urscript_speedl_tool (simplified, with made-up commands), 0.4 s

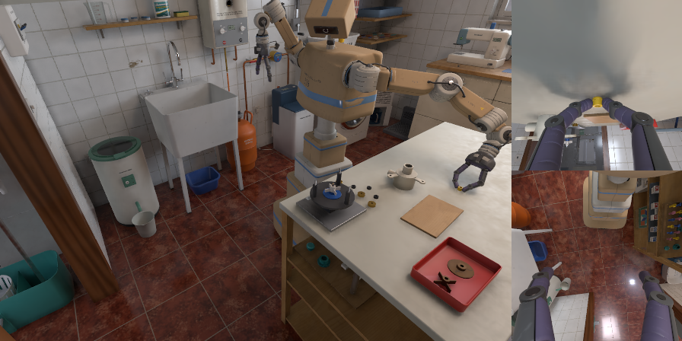R 21 367 1408, 0 100 0, 39 0 -92, 126, tips 0 -74 146, 0 74 147. L 765 686 881, -59 73 -36, 51 -1 -86, 11, tips 0 15 147, 0 -13 147. Base. Camera 702, -3 55 84, 100 5 0

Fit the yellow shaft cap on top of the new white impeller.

right: speedl(in_tool([0.001, 0.001, 0.000, 0.00, 0.00, 0.00]), a=5)
right: rq_move(0)
right: set_thumb([0.000, 0.000, 0.000])
right: set_index([0.000, 0.000, 0.000])
left: speedl(in_tool([-0.013, 0.001, -0.013, 0.00, 0.32, -0.01]), a=5)
left: rq_move(255)
left: set_thumb([0.000, -0.020, -0.010])
left: set_index([0.000, 0.028, -0.015])
set_base([0.000, 0.000, 0.000])
